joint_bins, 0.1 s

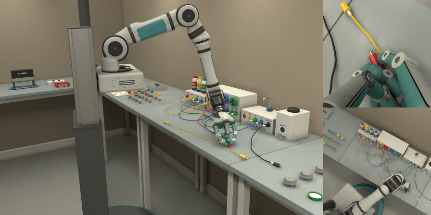R joints 10 62 103 -79 41 -24, 519 -240 13, -3 -64 -76, 3 76 -64, 18, tips 0 30 93, 15 -6 149, -3 -8 132, 7 -11 113, -13 -4 147. Torso joints 767. Base. Camera -125 -1477 578, 25 93 -27, 96 -27 -3

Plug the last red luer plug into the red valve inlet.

128 128 128 128 128 128 33 128 128 128 128 130 129 128 128 128 128 128 128 128 128 128 128 128 128 128
